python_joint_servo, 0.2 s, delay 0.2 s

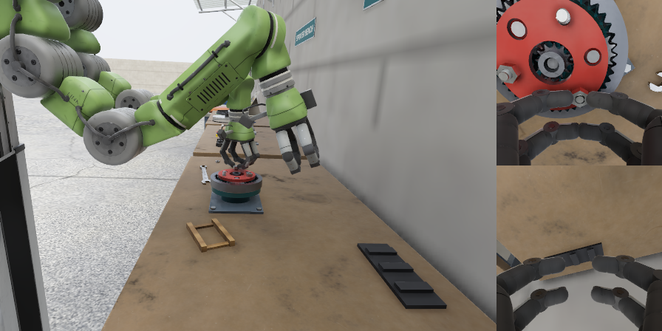R joints 18 2 35 97 127 139 48, 547 -352 197, 40 -13 -91, 48 87 8, 25, tips 18 -21 131, 18 21 130, -18 20 131, -18 -20 131. L joints -22 7 39 65 123 137 92, 534 37 89, 8 6 -99, -55 83 0, 12, tips 18 14 130, 18 -14 130, -18 -6 128, -18 6 128. Torso joints 786. Base. Camera 257 -848 346, 31 91 -26, 95 -31 5
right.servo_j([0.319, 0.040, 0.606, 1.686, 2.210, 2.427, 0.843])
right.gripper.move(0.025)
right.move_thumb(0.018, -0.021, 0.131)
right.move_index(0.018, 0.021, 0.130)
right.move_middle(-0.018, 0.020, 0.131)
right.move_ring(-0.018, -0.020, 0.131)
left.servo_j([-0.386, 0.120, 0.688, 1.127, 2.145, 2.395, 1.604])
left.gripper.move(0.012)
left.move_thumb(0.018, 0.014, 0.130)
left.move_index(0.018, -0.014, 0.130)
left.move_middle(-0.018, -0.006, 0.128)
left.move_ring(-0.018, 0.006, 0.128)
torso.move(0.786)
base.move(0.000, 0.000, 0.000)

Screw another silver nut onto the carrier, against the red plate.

right.servo_j([0.319, 0.041, 0.605, 1.685, 2.211, 2.426, 0.844])
right.move_ring(-0.018, -0.020, 0.130)
left.servo_j([-0.371, 0.065, 0.777, 1.075, 2.325, 2.275, 0.718])
left.gripper.move(0.000)
left.move_thumb(0.018, 0.009, 0.128)
left.move_index(0.018, -0.005, 0.126)
left.move_middle(-0.018, -0.004, 0.127)
left.move_ring(-0.018, 0.004, 0.127)
